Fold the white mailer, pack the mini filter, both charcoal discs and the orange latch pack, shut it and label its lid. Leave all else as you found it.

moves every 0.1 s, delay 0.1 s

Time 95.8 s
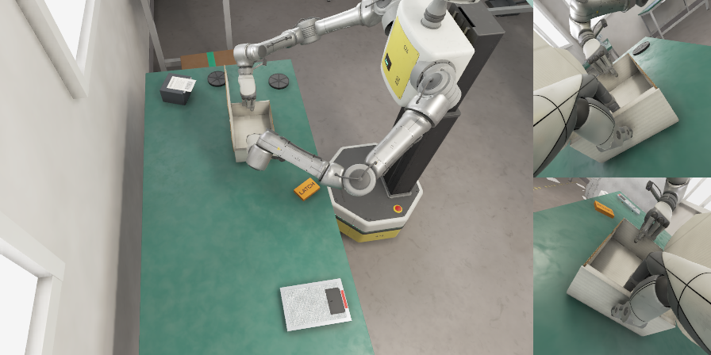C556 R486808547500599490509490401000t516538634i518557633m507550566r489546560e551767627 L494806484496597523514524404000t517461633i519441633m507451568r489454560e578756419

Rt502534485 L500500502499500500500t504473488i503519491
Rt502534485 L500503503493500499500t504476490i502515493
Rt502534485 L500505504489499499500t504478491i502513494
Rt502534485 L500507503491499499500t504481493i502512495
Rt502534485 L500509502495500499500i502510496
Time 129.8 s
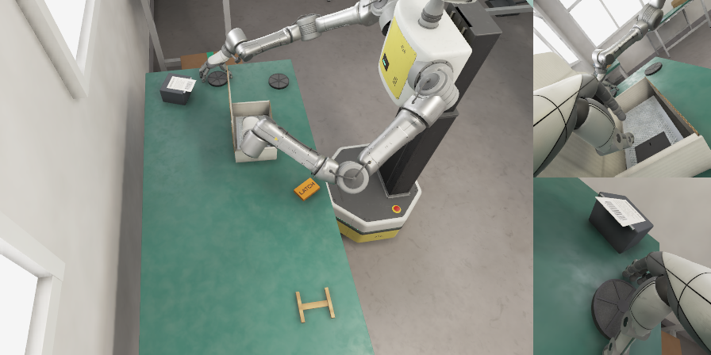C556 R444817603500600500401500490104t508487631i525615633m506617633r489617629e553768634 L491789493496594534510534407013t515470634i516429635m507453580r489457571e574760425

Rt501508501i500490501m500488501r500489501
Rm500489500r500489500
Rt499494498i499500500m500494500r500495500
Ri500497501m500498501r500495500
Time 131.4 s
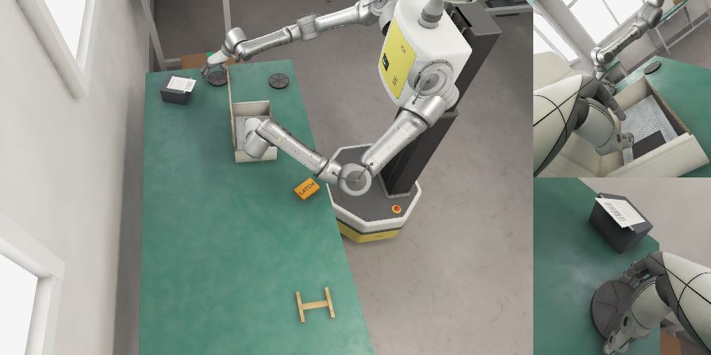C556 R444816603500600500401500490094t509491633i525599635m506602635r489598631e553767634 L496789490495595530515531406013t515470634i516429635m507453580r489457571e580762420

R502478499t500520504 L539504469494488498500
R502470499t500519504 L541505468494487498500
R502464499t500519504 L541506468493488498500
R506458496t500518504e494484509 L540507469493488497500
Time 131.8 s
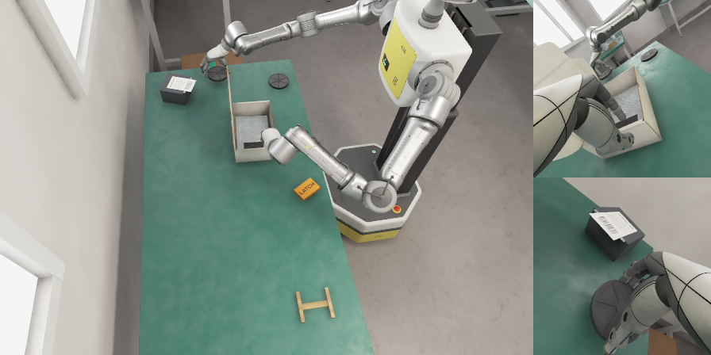C556 R444804602499600500401499490093t509491633i525599635m506602635r489598631e552764637 L513792476493598520533521408013t515470634i516429635m507453580r489457571e599763405

R514456491t500519504 L540507468493488496500
R526463483500499499500t500519504 L540506468493488496500
R535473476500498499500t500519504 L540506468494488496500
R541486472500497500500t500518504 L539506470494488496500
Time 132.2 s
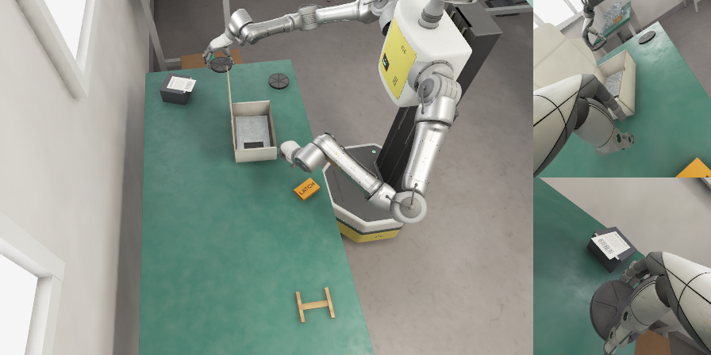C556 R454789595500600500401500488093t509491633i525599635m506602635r489598631e554761642 L530795461495600509551510414013t515470634i516429635m507453580r489457571e620759394

R543495470500497500500t500517503 L536506472494489496500
R544500470500498499500t500517504 L530504476495491497500
R544501469500498498500t500518504 L523503482496493497500
R544501469500497499500t500518504 L513502490497496498500
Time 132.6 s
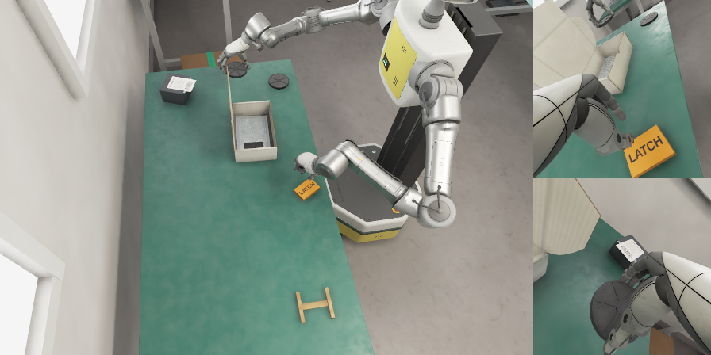C556 R473787583499600500401499485094t509491633i525599635m506602635r489598631e559767644 L543797451499600501563501422013t515470634i516429635m507453580r489457571e635753389

R543501467t500518504
R538500463499498499500t500518504
R532500459499497498500t500518504
R524500454500496499500t500518504
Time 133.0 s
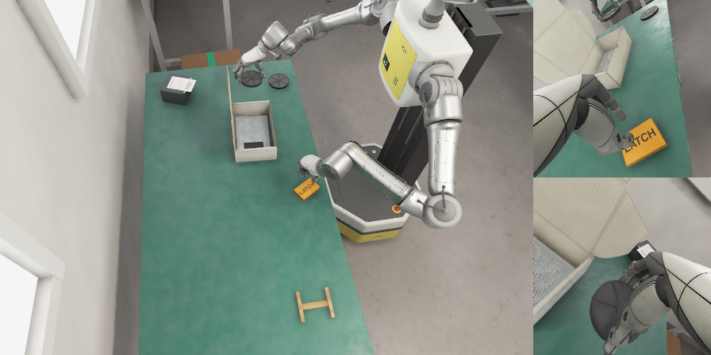C556 R487787569499600500402499482093t509491633i525599635m506602635r489598631e562772641 L544797450500600500564500423013t515470634i516429635m507453580r489457571e636753388

R516500450500496499500t499518504e483505468
R508500448500496499500t499518504e480501463
R501499448500497500500t499518504e480500460
R499499450500497500500t499517504
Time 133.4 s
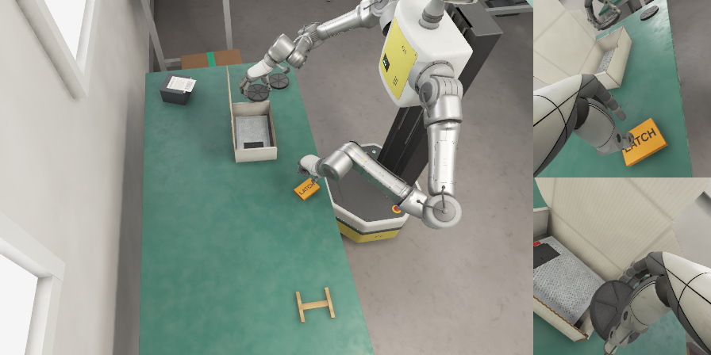C556 R493788545500600500403500476093t509491633i525599635m506602635r489598631e553774623 L544797449500600500564500423013t515470634i516429635m507453580r489457571e636753389

R499500454499497500500t499517504
R499504465499497500500t499517504
R500509477t499517504
R501507490t499517504i499489501
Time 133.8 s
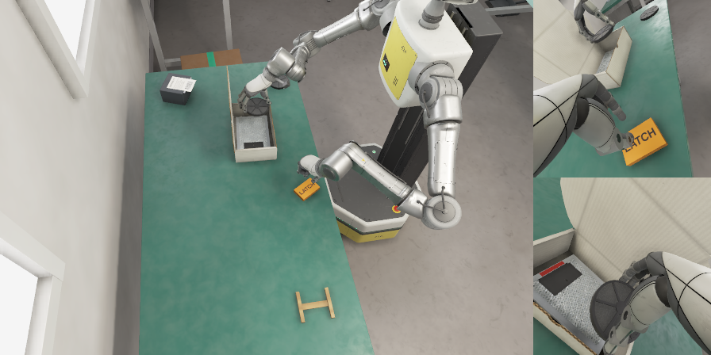C556 R492790528500600501404501473093t509491633i525599635m506602635r489598631e549775610 L544797449500600500564500423013t515470634i516429635m507453580r489457571e636753389

Rt499517504
R501499501t499517504
Rt499517503
Rt499517503
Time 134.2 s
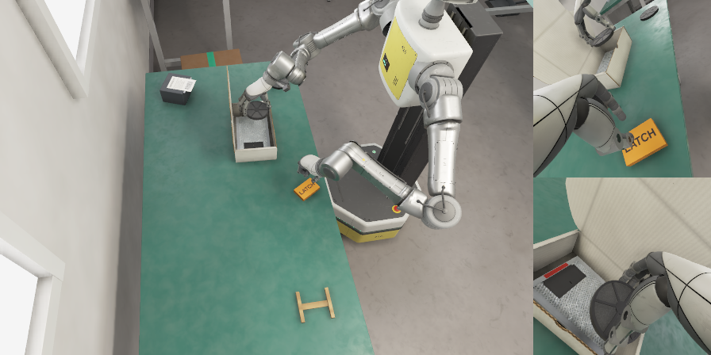C556 R492791528500600500404500473093t509491633i525599636m506602635r489598631e550775609 L544797450500600500564500423013t515470634i516429635m507453580r489457571e636753389

Rt499517503
R500499502t499517503
R500499503t499517503 L501498502
R501499503t499517503
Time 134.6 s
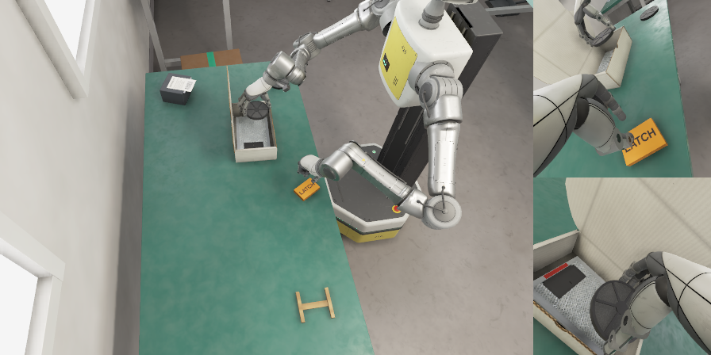C556 R492791528500600500404500473093t509491633i525599636m506602635r489598631e550775610 L544797450500600500564500423013t515470634i516429635m507453580r489457571e636753388

Rt499517503
Rt499517503
Rt499517503
R499503501t499517503
R495512500t499517503
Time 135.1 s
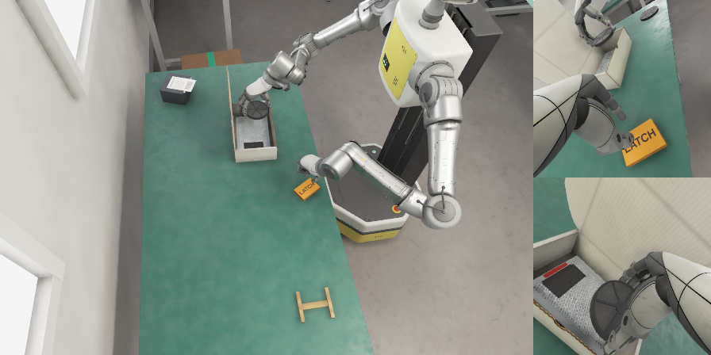C556 R492791528500600500404500473093t509491633i525599636m506602635r489598631e550775610 L544797450500600500564500423013t515470634i516429635m507453580r489457571e636753389

R494522500t499517503
R497530501t499517503
R500533501t499517503
R501532501t499517503e510509503
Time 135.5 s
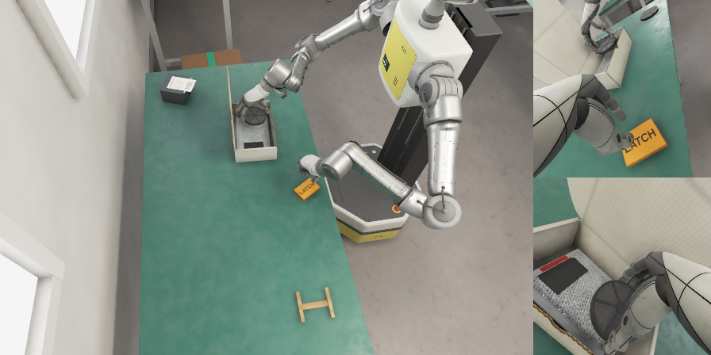C556 R490802528501600500404501473093t509491633i525599636m506602635r489598631e552778610 L544797450500600500564500423013t515470634i516429635m507453580r489457571e636753389

R502526501t499517503
R501518502t499517503
R501511501t499517503
R501505501t499517503
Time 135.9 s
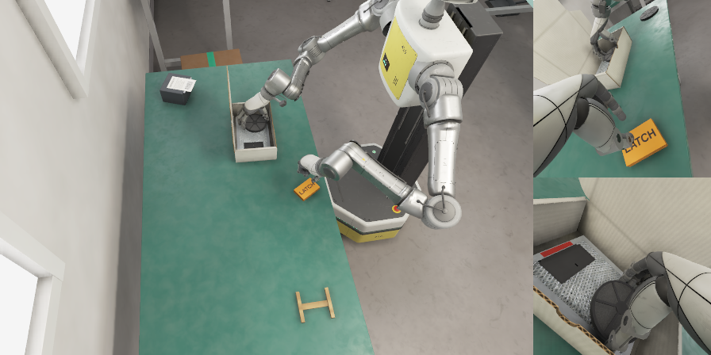C556 R490813528500600500404500473093t509491633i525599636m506602635r489598631e557782611 L544797450500600500564500423013t515470634i516429635m507453580r489457571e636753389

R501502501t499508502i499494500m500498500r500499500
Rt500501500i500500501m500499500r500500501
Rt500500499i500501500m500501500r500501500
Rt500500499i500501500r500501500
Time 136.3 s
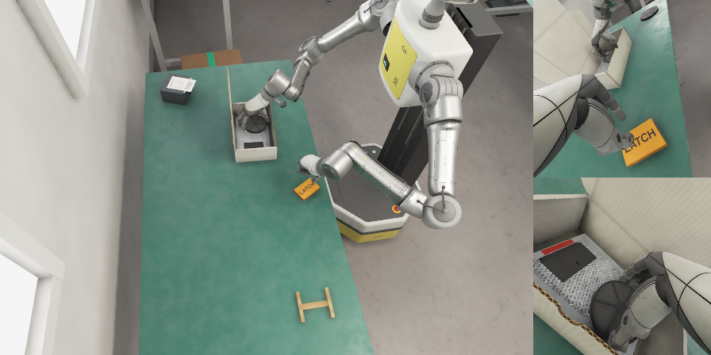C556 R490813528500600500404500473096t509489633i525600636m506602635r489599632e557782611 L544797450500600500564500423013t515470634i516429635m507453580r489457571e636753389

Ri500501500m500501500r500502499
Rt500499500i500501500m500502500r500502500
Rt499495497i500505500m500505500r500505500
Rt499491495i500507500m500510499r500509500
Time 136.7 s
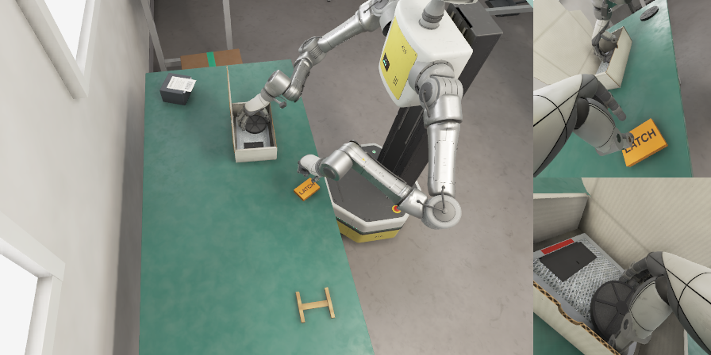C556 R490813528500600500404500473100t508487631i525603636m506605635r489601631e557782611 L544797450500600500564500423013t515470634i516429635m507453580r489457571e636753389

Rt499494497i500513498m500511499r500509500
Rr500512498
hold
Rt500499499r500505499
